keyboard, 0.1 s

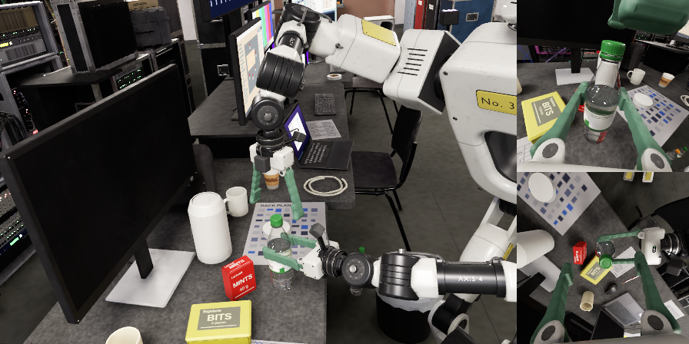R -5 514 822, 0 100 1, 76 0 -65, 124. L -9 633 815, -73 17 66, 67 0 74, 58. Camera 833, -4 45 89, 100 9 0

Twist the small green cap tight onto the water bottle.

R> r3 w21 i1 q4 L> x10
